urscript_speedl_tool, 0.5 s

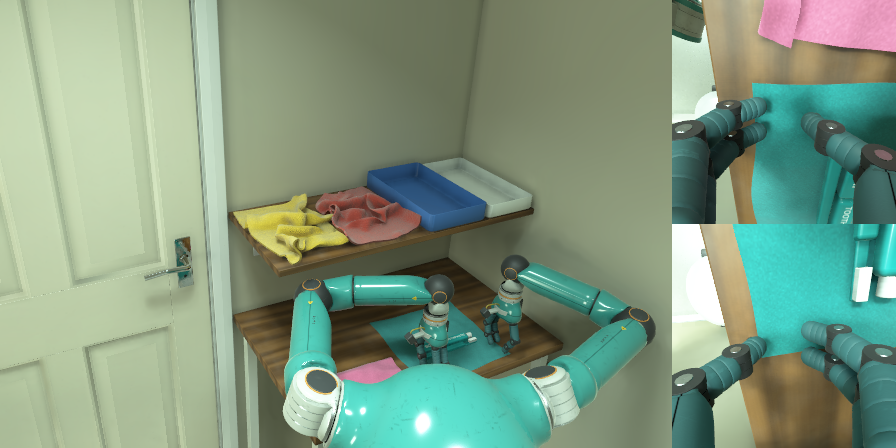R 481 1040 1351, -1 100 0, -46 0 89, 27, tips 0 -23 146, 12 22 147, -12 21 147. L 273 1040 1246, 0 100 1, -46 -1 89, 27, tips 0 22 146, 12 -22 147, -12 -22 147. Base. Camera 1069, 2 46 89, 100 -4 0

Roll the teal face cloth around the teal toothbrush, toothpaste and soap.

speedl(in_tool([0.005, 0.002, 0.015, 0.00, 0.00, 0.00]), a=5) # right
rq_move(199) # right
set_thumb([0.000, 0.000, 0.000]) # right
set_index([0.000, 0.000, 0.000]) # right
set_middle([0.000, 0.000, 0.000]) # right
speedl(in_tool([0.002, -0.001, 0.014, 0.00, 0.00, 0.00]), a=5) # left
rq_move(200) # left
set_thumb([0.000, 0.000, 0.000]) # left
set_index([0.000, 0.000, 0.000]) # left
set_middle([0.000, 0.000, 0.000]) # left
set_base([0.000, 0.000, 0.000])
